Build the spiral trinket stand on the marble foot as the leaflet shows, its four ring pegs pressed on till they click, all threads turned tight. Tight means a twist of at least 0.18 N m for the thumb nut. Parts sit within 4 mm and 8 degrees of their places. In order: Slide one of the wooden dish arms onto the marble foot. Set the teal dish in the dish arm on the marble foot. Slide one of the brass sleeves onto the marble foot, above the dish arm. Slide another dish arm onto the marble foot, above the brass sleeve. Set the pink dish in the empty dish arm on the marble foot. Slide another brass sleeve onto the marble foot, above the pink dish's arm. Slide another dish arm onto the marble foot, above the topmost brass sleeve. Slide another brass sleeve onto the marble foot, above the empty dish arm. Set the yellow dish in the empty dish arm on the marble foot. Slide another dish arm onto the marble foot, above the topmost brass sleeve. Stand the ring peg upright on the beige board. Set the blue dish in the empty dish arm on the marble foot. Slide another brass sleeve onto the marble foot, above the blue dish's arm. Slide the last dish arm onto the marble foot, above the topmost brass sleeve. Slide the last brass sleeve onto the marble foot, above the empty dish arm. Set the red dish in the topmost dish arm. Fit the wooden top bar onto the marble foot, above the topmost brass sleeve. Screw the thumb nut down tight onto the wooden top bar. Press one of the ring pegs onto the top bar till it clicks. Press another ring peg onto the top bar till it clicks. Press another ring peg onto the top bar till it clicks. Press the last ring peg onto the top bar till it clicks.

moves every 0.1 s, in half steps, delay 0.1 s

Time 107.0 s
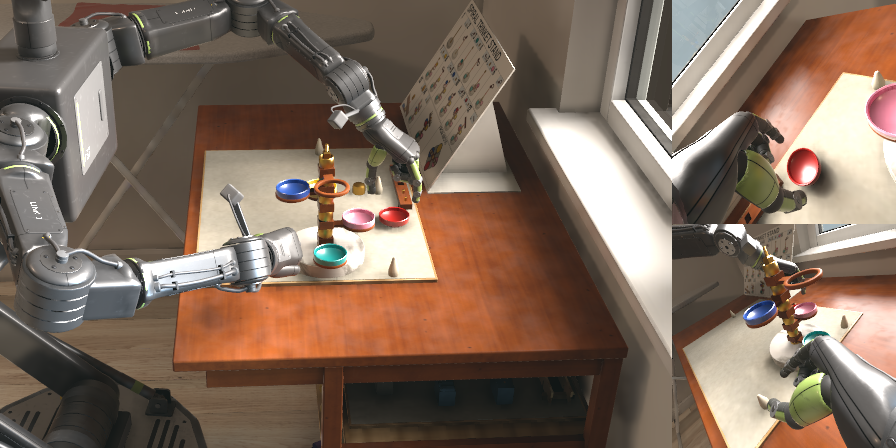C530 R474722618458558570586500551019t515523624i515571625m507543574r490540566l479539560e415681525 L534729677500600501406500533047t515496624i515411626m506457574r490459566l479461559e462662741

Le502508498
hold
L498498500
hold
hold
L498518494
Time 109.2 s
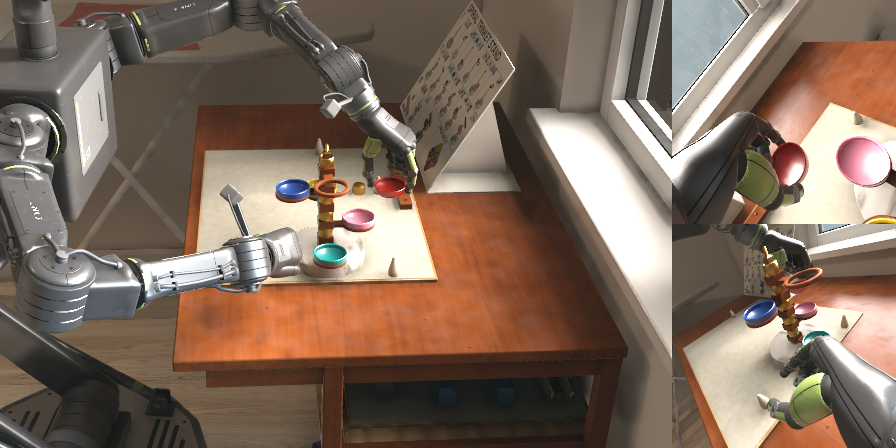C530 R474722618458558570586500551019t515523624i515571625m507543574r490540566l479539560e415681525 L529709657501600501405500532034t515487624i515419625m506457568r490460561l479460555e465651730

L465406415e502448436
L457414411m500500497r500499497l500500498e500456434
L447426410e496458432
L429448418e492460442
L414470433m500499498r499499499l500499499e489464456
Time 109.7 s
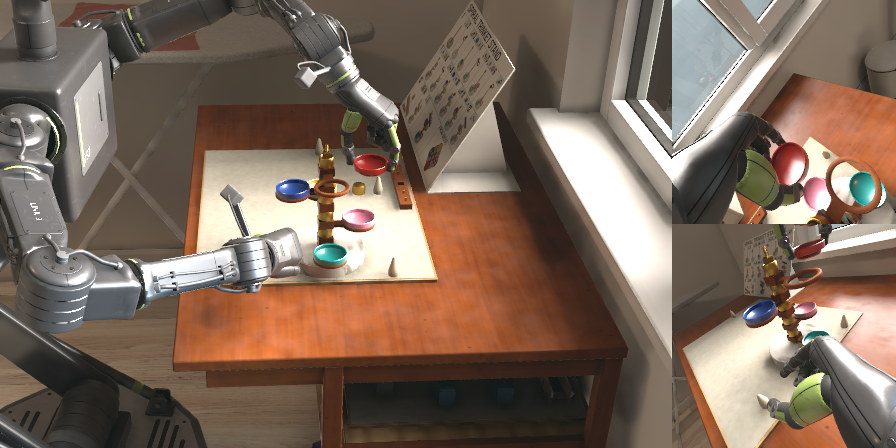C530 R474722618458558570586500551019t515523624i515571625m507543574r490540566l479539560e416681525 L516689634501600501405500532034t515487624i515419625m506457564r491459557l479460552e464639713

L423496462
L446516490
L472516505m500499499r500498499l500499499
hold
L498498502
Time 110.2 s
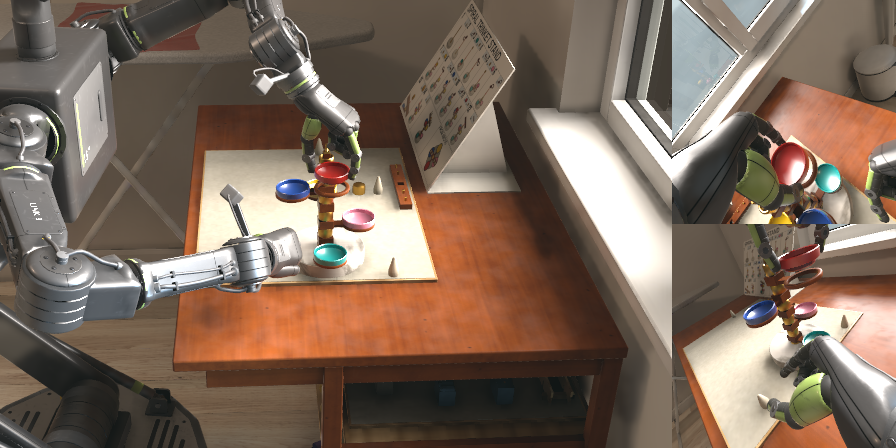C530 R474722618458558570586500551019t515523624i515571625m507543574r490540566l479539560e416681525 L504690629501600500405500532035t515487624i515419625m506455562r490457556l478458551e463636712

hold
hold
hold
L500506504498500500500
L500516504
L498522504498500500500
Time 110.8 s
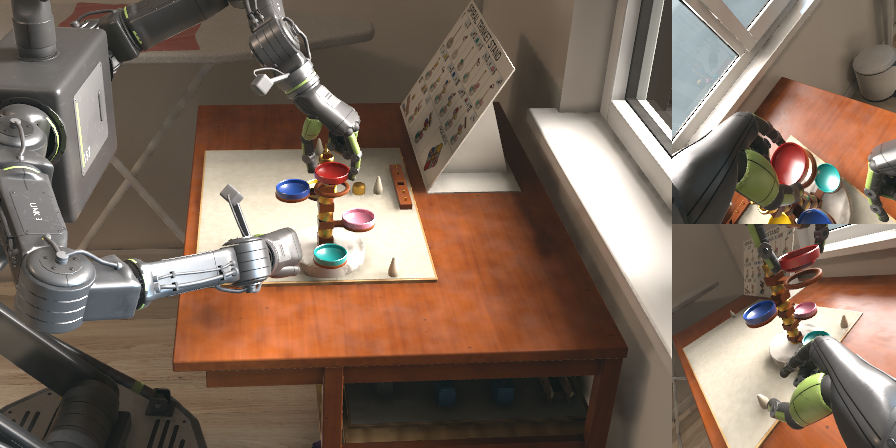C530 R474722618458558570586500551019t515523624i515571625m507543574r490540566l479539560e416681525 L504691629500600500405500532035t515487624i515419625m506455562r490457556l478458551e463637712

L498522504
L498518502
L498510502
L498504502
Lt501491499i500509499
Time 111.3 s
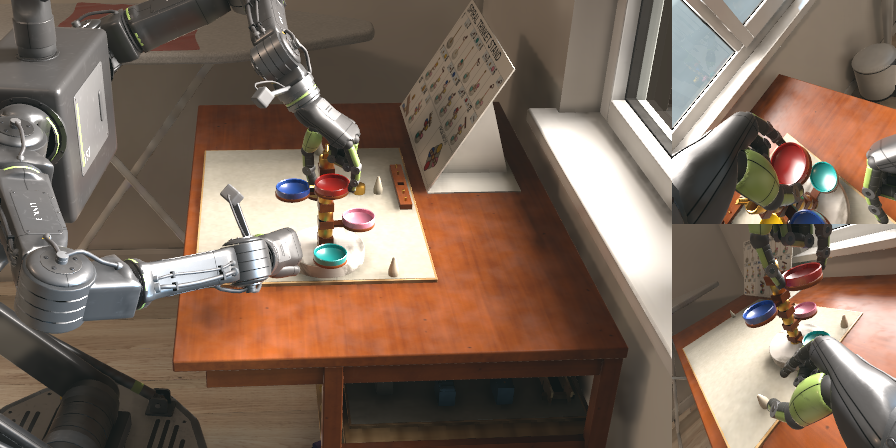C530 R474722618458558570586500551019t515523624i515571625m507543574r490540566l479539560e416681525 L504696629500600499405501532035t515487624i515419625m506455562r490457556l478458551e464639712

Lt500497500i500503500
L498496502t500501500i500499500
L498486502t500503500i501497500
L498472504t500505500i500495500
L500454514t500508500i500492500m500501505r500502504l501502502
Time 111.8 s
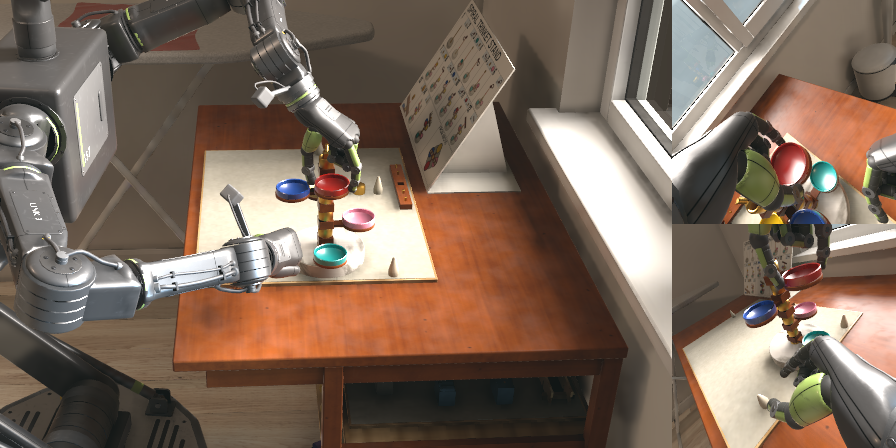C530 R474722618458558570586500551019t515523624i515571625m507543574r490540566l479539560e416681525 L504695629500600499405500533038t515489624i515417625m506455562r490457556l478458551e464638713

L503444534t500506500i500495500m500502507r500501504l500501503e485474524
L508460574504498500500i500498500m500501508r500502507l501502506
L513486612506496498500t500493500i500506500m500500508r500501507l500502507
L524514629508492498500t500488500i500512500r500501506
L530534629510490498500i500512500e481516581
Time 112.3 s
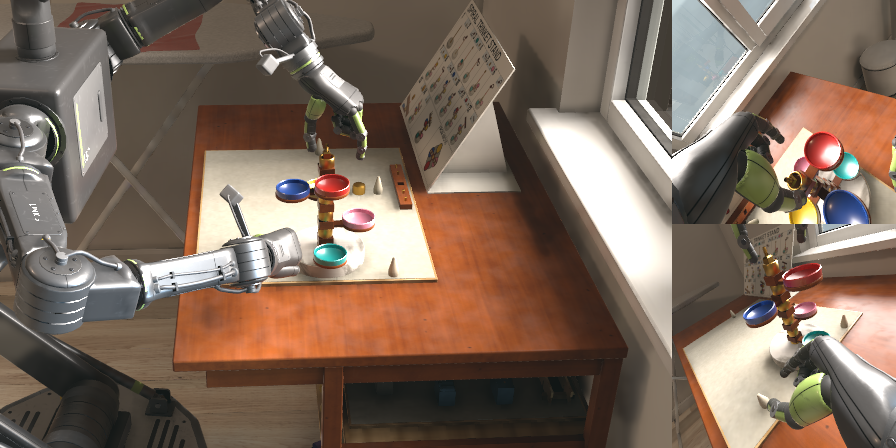C530 R474722618458558570586500551019t515523624i515571625m507543574r490540566l479539560e416681525 L508688650502600503404501529038t515490625i515417626m506456573r490460565l478461559e459637730

L536556615514488498500t500490500i500511500m500500501
L541568605518486495500t500499500i500503500
L549580595520484495500t500494499i500507499m500500498r500500498l501499498
L555584590522482495500t500497500i499502500m500501500r499500500l501500500
L561584584526480495500t500498500i500504500r499500500e518530487
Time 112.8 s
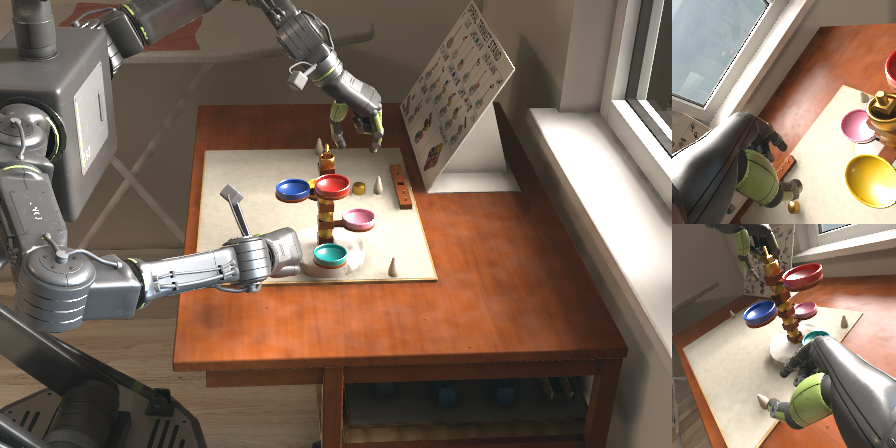C530 R474722618458558570586500551019t515523624i515571625m507543574r490540566l479539560e416681525 L519704676503598517402500518024t515481624i515427625m506456573r490460565l479461559e458645740

L567582580530476495500t500499500i500499500m500500501r500500501l500500501e525530469
L572582576532474497500e532536451
L570580570532474499500
L554568548524480499500
L531554527516488498500
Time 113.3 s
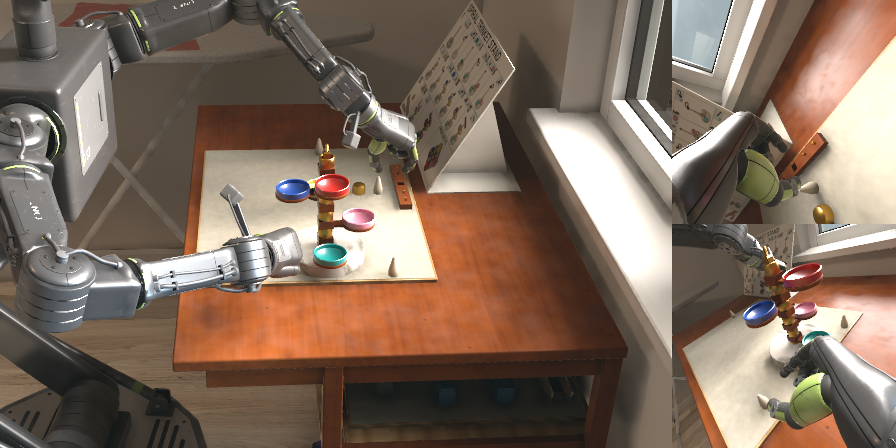C530 R474722618458558570586500551019t515523624i515571625m507543574r490540566l479539560e416681525 L537728699497590544400499494022t515479624i515427625m506456574r490460566l479461559e466655729

L512530514
hold
L500498500500500500500
hold
hold
